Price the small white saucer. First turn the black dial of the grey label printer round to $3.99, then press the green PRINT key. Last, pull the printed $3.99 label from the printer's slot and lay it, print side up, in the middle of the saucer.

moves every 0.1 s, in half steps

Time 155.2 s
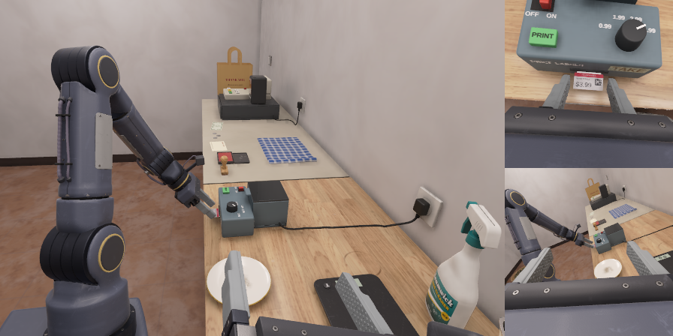C526 R508554305487509599595530509110e445518230 L471633443563577510515500401054e419522396

L508508501500500500500
hold
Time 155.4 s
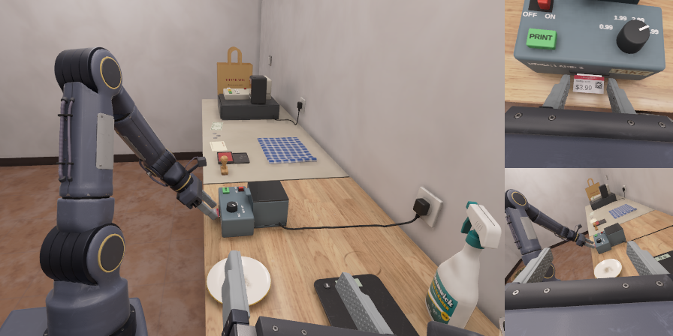C526 R508554305487509599595530509110e445518230 L472633443563577510515500401054e420523397

hold
L499500498500500500497
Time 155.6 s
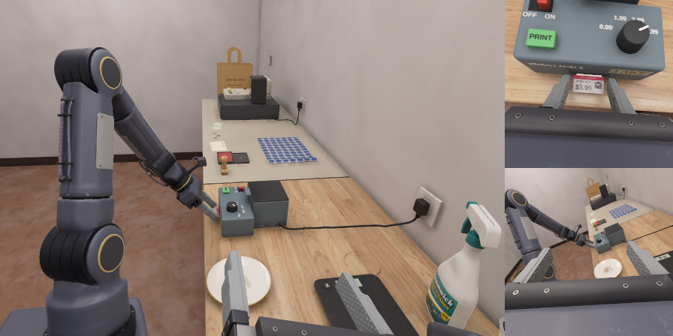C526 R508554305487509599595530509110e446518230 L472633443563577510515500401051e420523397

hold
L499498498500500500497
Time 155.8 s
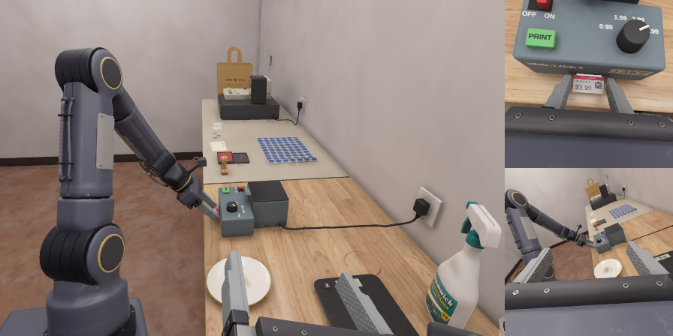C526 R508554305487509599595530509110e446518230 L472633443563577510515500401048e420523397

L497498500
L497498500500500500497
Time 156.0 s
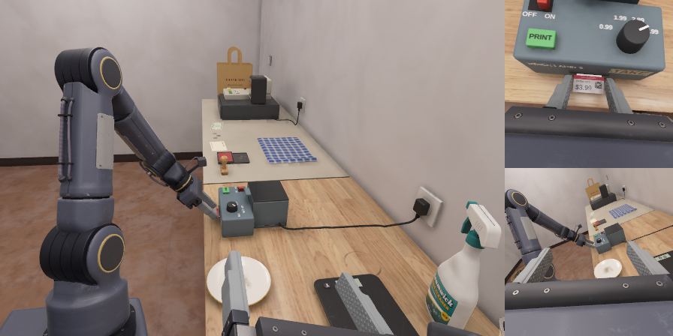C526 R508554304487509599595530509110e446518230 L472633443563577510515500401046e420523397

hold
L499498498500500500497
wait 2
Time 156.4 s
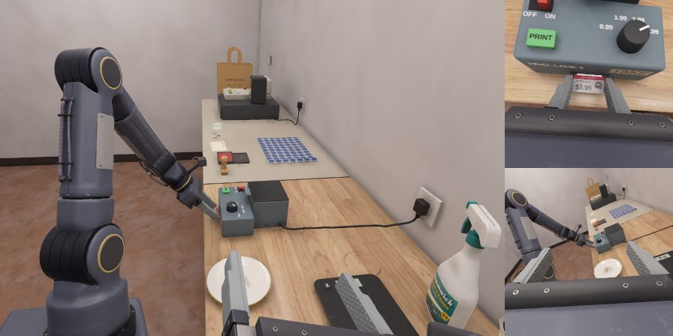C526 R508554305487509599595530510110e446518230 L472633443563577510515500401045e420523397

hold
L489498496
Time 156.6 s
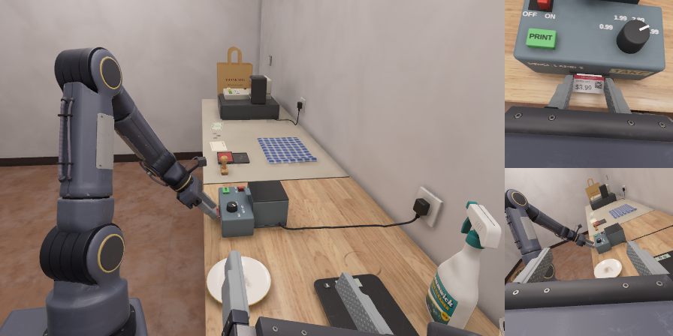C526 R508554305487509599595530509110e446518230 L472633443563577510515500401045e420523397

L479496494
L472490492
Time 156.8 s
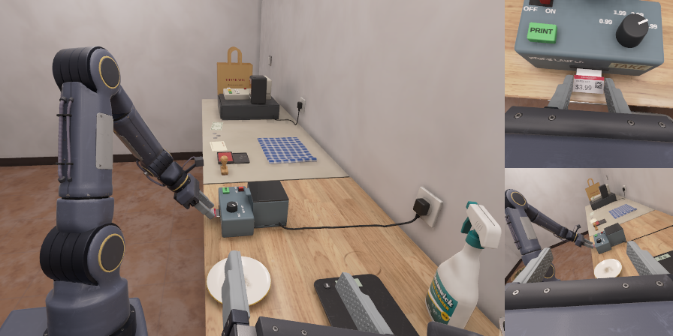C526 R508554305487509599595530510110e446518230 L470633443563577510515500401045e419522396

L474480488
L484468484
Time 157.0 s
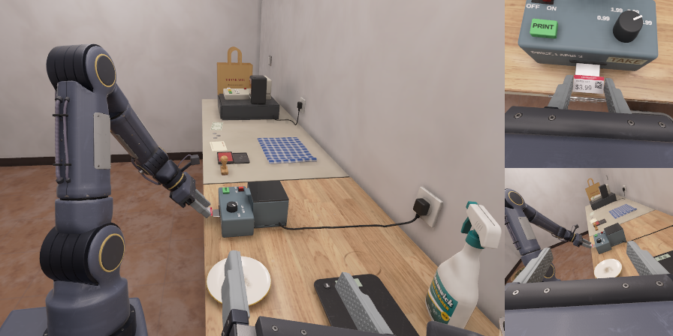C526 R508554305487509599595530510110e446518230 L467630441563577510515500401045e419521394

L495464481
L500474487
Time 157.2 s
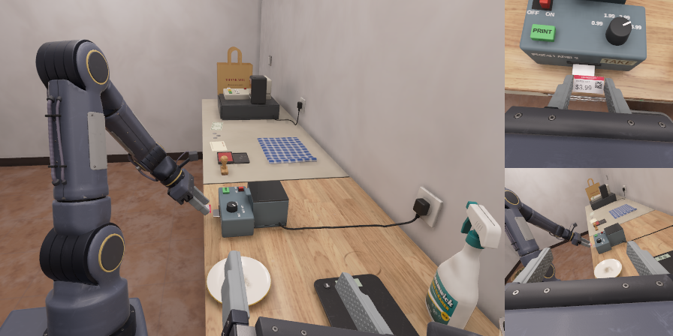C526 R508554304487509599595530510110e446518230 L467627440563577510515500401045e417519389

hold
hold
